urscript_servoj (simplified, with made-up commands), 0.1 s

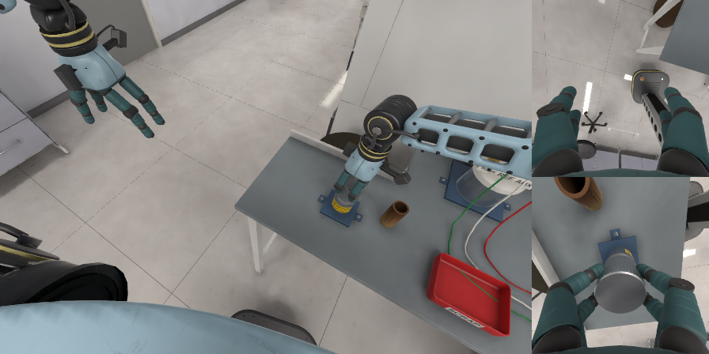R joints 95 26 -111 89 -84 72 86, 494 -92 119, 0 1 -100, -90 43 0, 38, tips 20 -26 130, 19 27 131, -19 28 130, -19 -28 131. L joints 7 115 2 114 -64 88 -67, 378 389 316, 0 0 -100, 0 -100 0, 112, tips 19 66 131, 19 -66 131, -19 -66 131, -19 66 131. Torso joints 788. Base. Camera 122 22 618, 55 17 -82, 29 -96 0
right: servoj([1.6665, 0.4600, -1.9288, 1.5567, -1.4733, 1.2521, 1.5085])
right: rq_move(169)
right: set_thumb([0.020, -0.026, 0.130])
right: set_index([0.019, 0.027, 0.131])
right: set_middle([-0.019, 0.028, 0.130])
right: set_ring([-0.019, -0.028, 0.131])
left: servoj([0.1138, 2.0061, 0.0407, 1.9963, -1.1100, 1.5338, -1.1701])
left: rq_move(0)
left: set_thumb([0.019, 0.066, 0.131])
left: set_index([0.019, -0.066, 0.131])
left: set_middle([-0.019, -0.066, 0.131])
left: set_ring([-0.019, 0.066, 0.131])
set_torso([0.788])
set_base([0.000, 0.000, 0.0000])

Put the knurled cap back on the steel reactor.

right: servoj([1.6979, 0.4489, -1.9615, 1.5590, -1.4475, 1.2363, 2.1821])
right: rq_move(203)
right: set_thumb([0.018, 0.011, 0.110])
right: set_index([0.020, -0.028, 0.088])
right: set_middle([-0.018, -0.027, 0.088])
right: set_ring([-0.018, 0.027, 0.089])
left: servoj([0.1128, 2.0106, 0.0487, 1.9895, -1.1029, 1.5407, -1.1735])
set_torso([0.785])
set_base([0.000, 0.000, 0.0002])
